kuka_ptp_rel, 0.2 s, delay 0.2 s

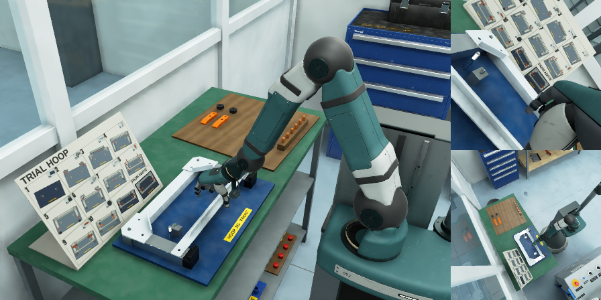R joints 99 23 133 -18 -14, -10 -467 917, -16 -7 -99, 3 -100 7, 56, tips 15 -4 124, 15 92 126, 6 43 74. Torso joints 647. Base. Camera 852 14 1746, -74 -38 -55, -45 89 1

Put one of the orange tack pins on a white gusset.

PTP_REL {A1 -4.68, A2 -1.13, A3 1.68, A4 0.41, A5 2.96}
GRIP(32.0)
SET_thumb({thumb_x 0.0, thumb_y 6.6, thumb_z 0.1})
SET_index({index_x 0.2, index_y -6.4, index_z 0.5})
